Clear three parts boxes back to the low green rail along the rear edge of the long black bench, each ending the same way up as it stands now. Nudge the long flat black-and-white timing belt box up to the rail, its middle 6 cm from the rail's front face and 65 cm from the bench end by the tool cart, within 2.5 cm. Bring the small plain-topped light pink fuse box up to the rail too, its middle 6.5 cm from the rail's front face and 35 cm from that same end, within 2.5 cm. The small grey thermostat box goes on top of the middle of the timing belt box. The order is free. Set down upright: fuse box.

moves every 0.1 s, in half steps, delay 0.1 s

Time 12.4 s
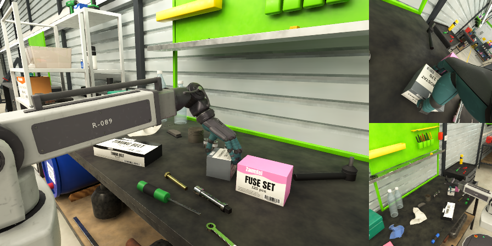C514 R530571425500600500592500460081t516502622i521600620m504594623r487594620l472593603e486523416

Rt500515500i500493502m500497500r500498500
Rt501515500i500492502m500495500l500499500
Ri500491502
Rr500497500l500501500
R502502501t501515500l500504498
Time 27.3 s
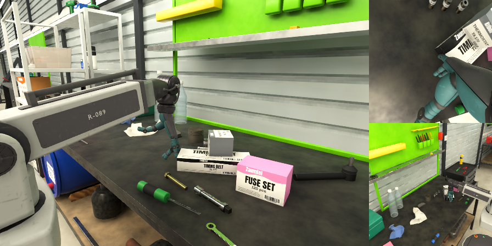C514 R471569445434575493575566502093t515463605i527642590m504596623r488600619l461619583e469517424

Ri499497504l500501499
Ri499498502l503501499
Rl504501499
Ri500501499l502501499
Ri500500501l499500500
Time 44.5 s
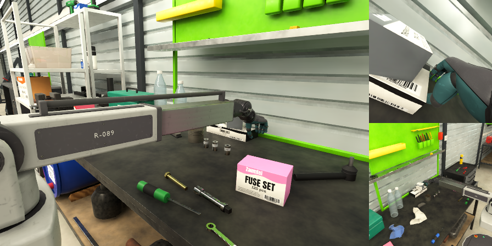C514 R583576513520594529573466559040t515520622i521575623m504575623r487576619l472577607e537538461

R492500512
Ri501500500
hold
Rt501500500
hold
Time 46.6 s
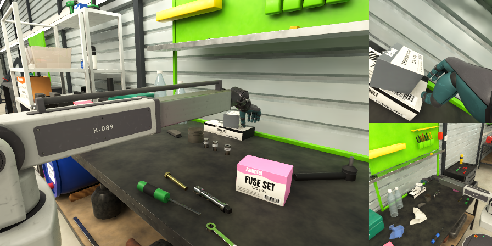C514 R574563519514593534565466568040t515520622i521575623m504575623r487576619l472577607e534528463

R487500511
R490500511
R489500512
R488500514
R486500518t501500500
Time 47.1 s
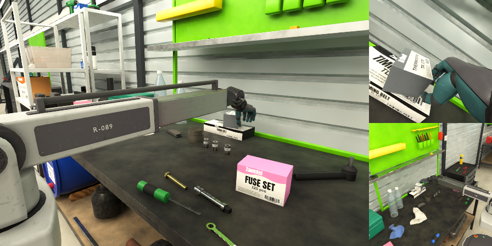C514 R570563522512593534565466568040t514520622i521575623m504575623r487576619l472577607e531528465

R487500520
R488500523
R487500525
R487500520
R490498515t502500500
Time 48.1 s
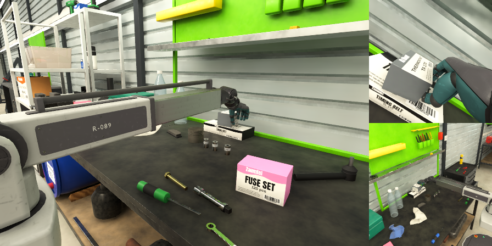C514 R565563530512593534565466568040t516520622i521575623m504575623r487576619l472577607e527528473

R517484484t499494500i500505500m500505500r500505500l500505499
R531470466t499491500i500509500m500508500r500509500l500508498
R530468437502498505500t500489500i500511500m500510500r500511500l500509498
R520474413502498510500t500489500i500511500m500511500r500511500l500509497
R508482401503498513500t500489500i500510499m500512500r500510500l500508497
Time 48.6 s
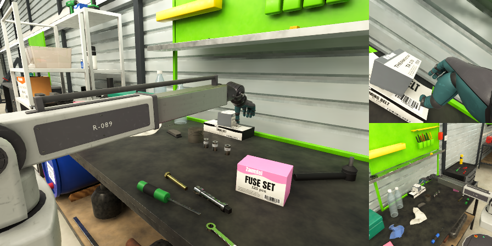C514 R570557518509593535566468568064t515508622i521588623m504587623r487588619l472588605e533522461

R499490396503496515500t500489500i500510498m500511500r500511500l500508497
R496492394502496517500t500489500i500510498m500511500r500510500l500508496
R495492396502496517500t500488500i500510497m500511500r500510500l500508496
R495492396502494517500r500505501l500506497
R494494393502494517500
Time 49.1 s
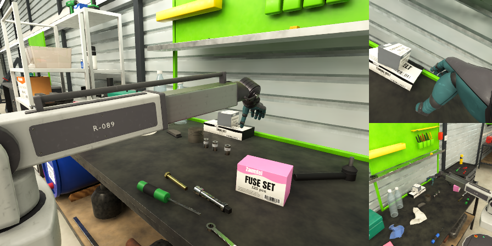C514 R569555489494592538567476570093t515491622i521602620m504604623r487603620l472600599e537519433

R493496395502494517500r500502500
R495496396502494517500
R495496396502494517500
R495496396502494517500
R495498396502494517500
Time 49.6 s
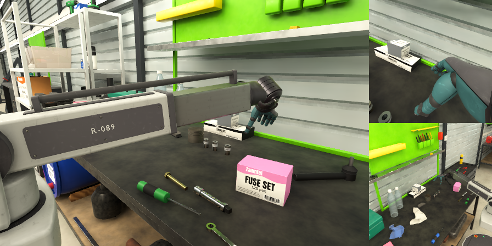C514 R567554463479589540567483573093t515489622i521603619m504605623r487605620l472601599e540518412

R495498396502494517500
R495498396502494517500
R493498395501494516500
R494500393501492516500
R495502396502492517500
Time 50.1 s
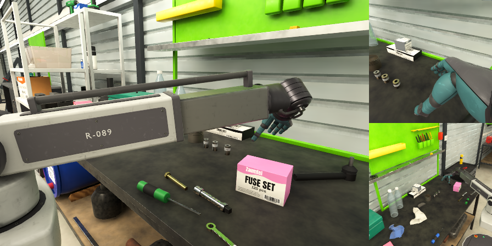C514 R565553434465584541564491576093t515490622i521603619m504605623r487605620l472601599e544518386

R495504396502494517500
R495504396502494517500
R495504396503492515500
R494506398503492515500
R495508410502494514500
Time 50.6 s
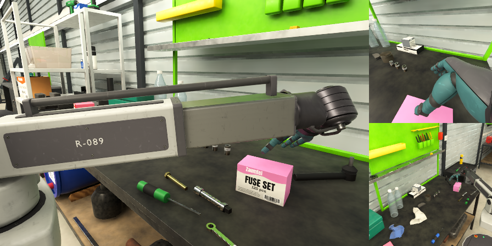C514 R563553403449576541560497580093t515490622i521603619m504605623r487605620l472601599e549521356

R498508425501494512500
R499506450501496507500
R500504473500498504500
R501504489
hold
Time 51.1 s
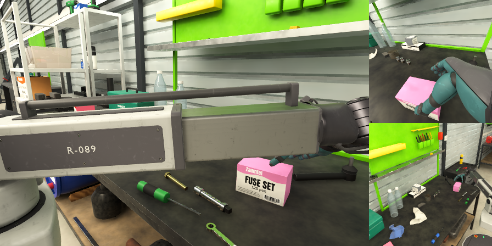C514 R562554390444572540558500582093t515490622i521603619m504605623r487605620l472601599e552523345

hold
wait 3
R500500504
R499500506
hold
hold
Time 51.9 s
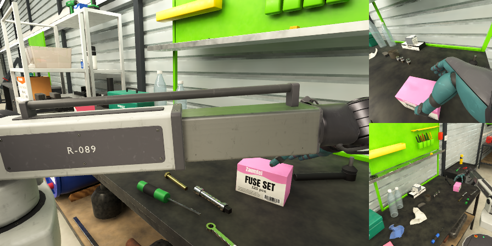C514 R562555390443572540558500582093t515490622i521603619m504605623r487605620l472601599e552523345

R496520503
R491538504
R489544508
R490540511
R491532509
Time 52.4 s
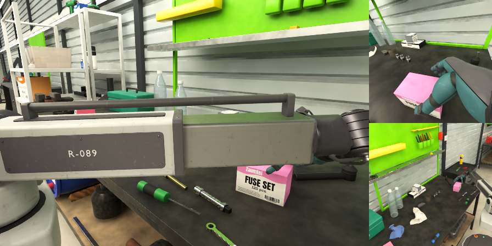C514 R560562391443572540558500582093t515490622i521603619m504605623r487605620l472601599e549531346

R495522506
R498510504
hold
hold
Rt500504500i500497501m500497500r500497500l500498501
R499502502t500507500i500494502m500493500r500494500l500495503
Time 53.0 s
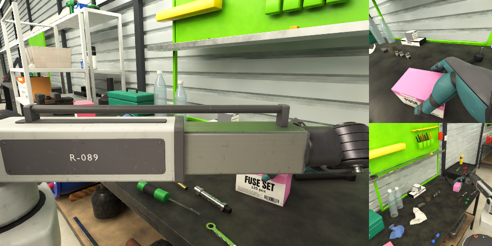C514 R559566392443572540558500582093t515490622i521603619m504604623r487604620l472601599e549533347

Rt500510500i500491503m500490500r500491500l500493504
Rt500510500i500490503m500489500r500490499
Rt500510500i500490502m500489500r500490499l500495502
Rt499500500i499500500m500499500r500495500l500496502
Rt500507501i499497501m500502500
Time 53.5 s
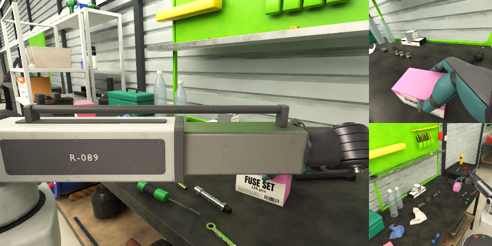C514 R559566392443572540558500582079t515498622i521593622m504591623r487590619l472592603e548533347

Rt500515501i500494501m500501500l500502499
Rt501521500i500491501m500497500l500501500
Rm500497500
Rt500519500i500490502m500497500r500498500
R501502503t500520499i500487502m500494500
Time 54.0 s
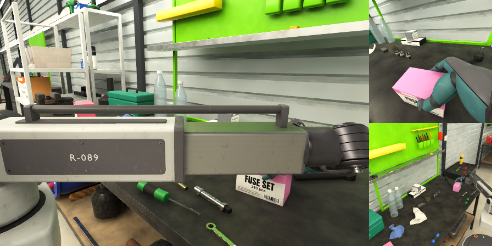C514 R559566392443572540558500582076t516501623i521593622m504592623r487591620l472594603e548533347

hold
Rr500497500
hold
Rt499522499i499489502m500497500l500499500
hold
hold
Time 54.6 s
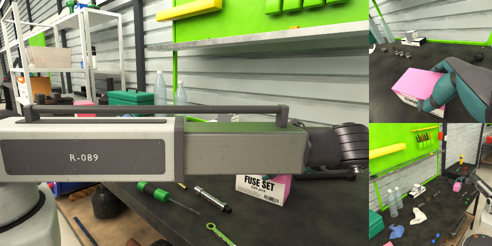C514 R559566393443572540558500582076t515500622i522592622m504589623r487589620l472592603e548533347

R504480506500504500500l500504498
R510458516500512500500l500511495
R521454542499526497500
R532462564499540497500t503522499r501497500
R538472578499548497500
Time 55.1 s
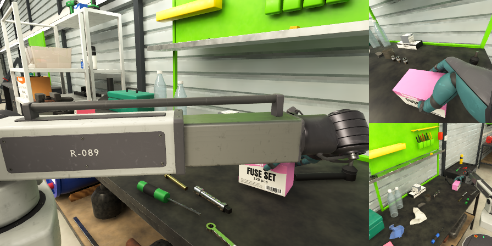C514 R562559399450573547569500573076t513500622i521592622m504590623r487590619l472602598e544526353

R542478585499552497500l500499501
R543484587499554497500
R544490590499556497500
R544494590499556497500
R544498590498554499500
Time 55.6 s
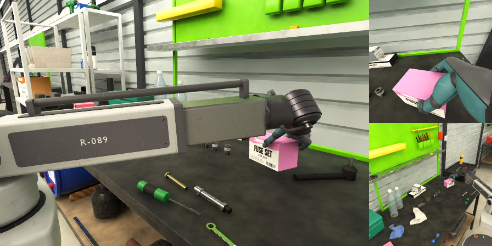C514 R574555423479574564595499532076t514500622i521592622m504590623r488589619l472601599e534522376

R545504591500554500500
R544506593501554498500
R544508593501554498500
R544510593501554498500
R544512593503552499500t503522499i499490501r499497500l500499500
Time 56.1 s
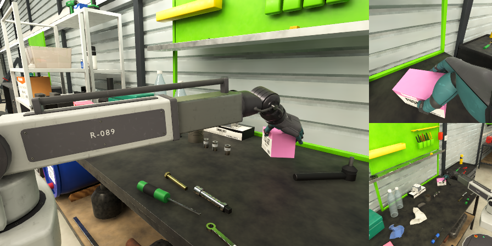C514 R587556448512574566598500482076t514500622i521592622m504590623r488589619l472601599e531524409

R543512592504552497500
R543514592502552496500t503522499l500501499
R543512587502548496500l500503498
R537510573501542498500
R527508557501534498500
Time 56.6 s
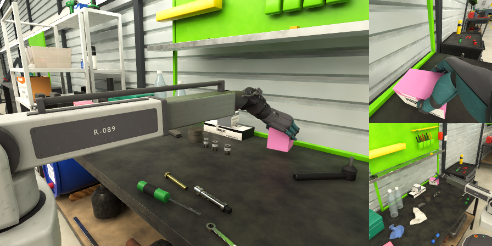C514 R599560472542572555580500440076t516500622i521592622m504589623r487589619l472602598e536528446

R518506539501522498500
R511504522500512500500
R505500507
Rt500522499i500490501r501497500
R500498500
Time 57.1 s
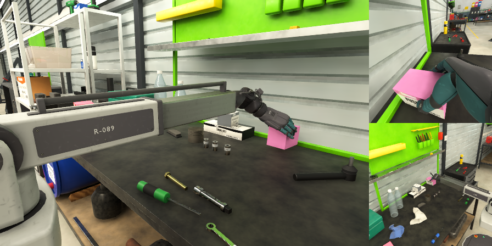C514 R603561479549572548570500429076t516500622i521592622m504589623r487589619l472603597e538529456

hold
hold
hold
R499498497
R500498496
hold
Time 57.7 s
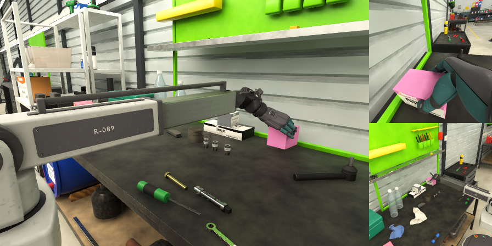C514 R603561479549572548570500429076t515500622i521592622m504589623r487589619l472603597e538529455

hold
hold
R510506507503498499500
R517514515503496499500
R517520515500496500500
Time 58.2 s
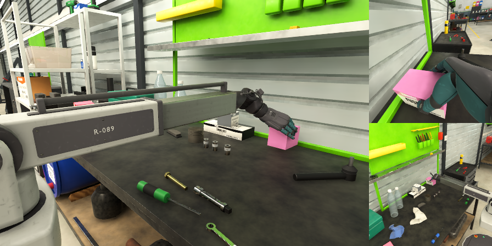C514 R604562480549572550571500430076t515500622i521592622m504589623r487589619l472603597e539529456

R511518510
R505514503500498500500
R500512500
hold
hold
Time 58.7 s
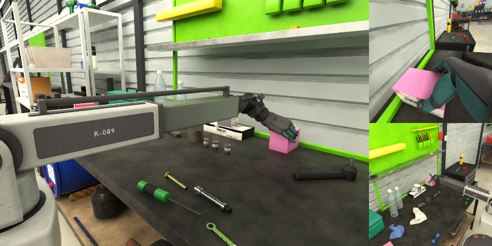C514 R606566482548572550572500431076t516500622i521592622m504589623r487589619l472603597e541533457

hold
R502504501t500521499i500492501
Rt500515501i500497501m500501500r500498501
Rt499503501i500504499m500506500r500503502
Rt499494501i500509498m500509500r500507502l500498502
Rt499491499i500509497m500512499r500514500l500500501
R503502499t499491499m500510499r500510499l500499501
Rr500506499
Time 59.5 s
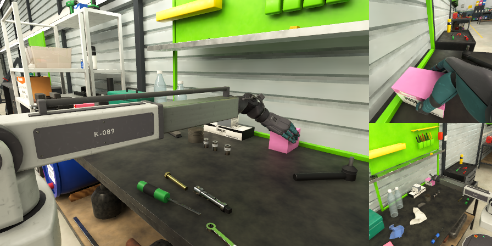C514 R606567482548572550572500431093t515493622i521603619m504602623r487602621l472602598e541534457

Rm500503500r500505499
Rr500503499
R497484496
R489460490
R477438479496498503500
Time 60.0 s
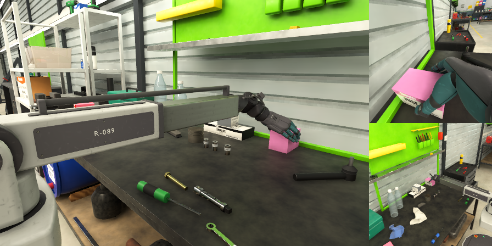C514 R605563481548572550572500431093t515490622i521603619m504605623r487605619l472602598e540530456

R462424469491496509500
R448422462486492513500
R437428456482488518500
R434438457479488519500
R439444462479488519500
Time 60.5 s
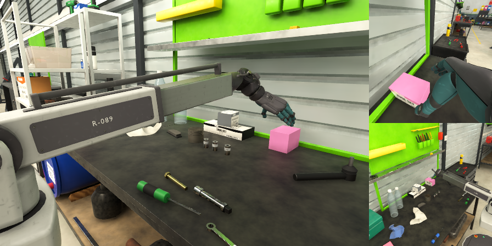C514 R592545471537582544577500436093t515490622i521603619m504605623r487605619l472602598e533512449

R451456468483490516500
R466470478488492510500
R481484488493496505500
R494494495496498503500
hold
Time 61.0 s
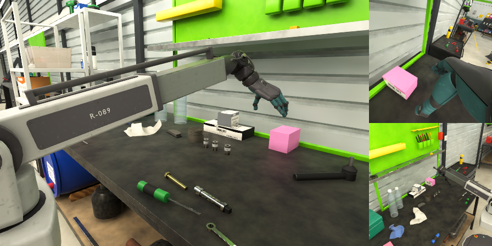C514 R581536465526590536581500442093t515490622i521603619m504605623r487605619l472602598e526499444

hold
R502500501
hold
hold
R502500501
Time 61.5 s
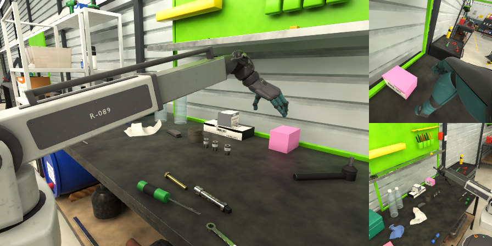C514 R581536465526590536581500442093t515490622i521603619m504605623r487605619l472602598e526499444

hold
hold
hold
hold
hold
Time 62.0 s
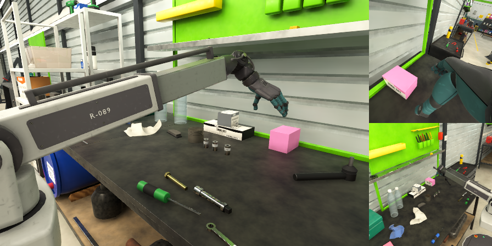C514 R581536465526590536581500442093t515490622i521603619m504605623r487605619l472602598e526499444

done
